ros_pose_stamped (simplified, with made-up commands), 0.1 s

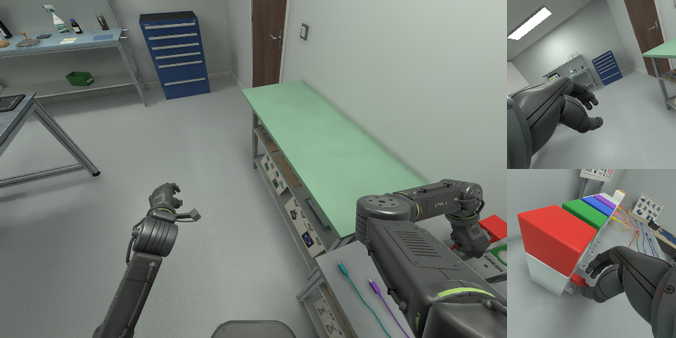R 359 -628 922, 10 -25 -96, -93 -37 0, 22, tips 12 23 104, 20 58 105, 5 57 105, -8 35 51, -18 34 46. L 466 230 1016, 52 -2 -86, -76 -47 -45, 21, tips 12 -22 104, 20 -56 105, 5 -57 105, -8 -34 55, -18 -33 50. Base. Head 0 48. Camera 132 -2 1513, 67 0 -74, 0 -100 0
right_pose: {position: {x: 0.3593, y: -0.6284, z: 0.9219}, orientation: {x: 0.819, y: -0.558, z: 0.111, w: 0.075}}
right_gripper: {position: 0.0220}
right_thumb: {thumb_x: 0.0123, thumb_y: 0.0228, thumb_z: 0.1038}
right_index: {index_x: 0.0197, index_y: 0.0580, index_z: 0.1047}
right_middle: {middle_x: 0.0053, middle_y: 0.0569, middle_z: 0.1050}
right_ring: {ring_x: -0.0084, ring_y: 0.0346, ring_z: 0.0505}
right_little: {little_x: -0.0184, little_y: 0.0338, little_z: 0.0458}
left_pose: {position: {x: 0.4655, y: 0.2298, z: 1.0159}, orientation: {x: -0.824, y: 0.498, z: -0.236, w: 0.128}}
left_gripper: {position: 0.0213}
left_thumb: {thumb_x: 0.0122, thumb_y: -0.0223, thumb_z: 0.1044}
left_index: {index_x: 0.0202, index_y: -0.0559, index_z: 0.1051}
left_middle: {middle_x: 0.0048, middle_y: -0.0566, middle_z: 0.1050}
left_ring: {ring_x: -0.0085, ring_y: -0.0343, ring_z: 0.0551}
left_little: {little_x: -0.0181, little_y: -0.0331, little_z: 0.0502}
base: {forward: 0.0000, left: 0.0000, turn_left: 0.000}
head: {pan: 0.001, tilt: 0.837}

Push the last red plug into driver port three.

right_pose: {position: {x: 0.3443, y: -0.5911, z: 0.9449}, orientation: {x: 0.815, y: -0.564, z: 0.109, w: 0.076}}
right_gripper: {position: 0.0219}
right_thumb: {thumb_x: 0.0126, thumb_y: 0.0221, thumb_z: 0.1046}
right_index: {index_x: 0.0197, index_y: 0.0562, index_z: 0.1057}
right_middle: {middle_x: 0.0052, middle_y: 0.0565, middle_z: 0.1050}
right_ring: {ring_x: -0.0084, ring_y: 0.0338, ring_z: 0.0535}
right_little: {little_x: -0.0184, little_y: 0.0342, little_z: 0.0476}
left_pose: {position: {x: 0.4656, y: 0.2302, z: 1.0157}, orientation: {x: -0.824, y: 0.498, z: -0.237, w: 0.128}}
left_thumb: {thumb_x: 0.0123, thumb_y: -0.0223, thumb_z: 0.1045}
left_index: {index_x: 0.0197, index_y: -0.0566, index_z: 0.1051}
left_middle: {middle_x: 0.0047, middle_y: -0.0572, middle_z: 0.1053}
left_ring: {ring_x: -0.0085, ring_y: -0.0342, ring_z: 0.0549}
left_little: {little_x: -0.0180, little_y: -0.0331, little_z: 0.0503}
base: {forward: 0.0001, left: -0.0002, turn_left: 0.000}
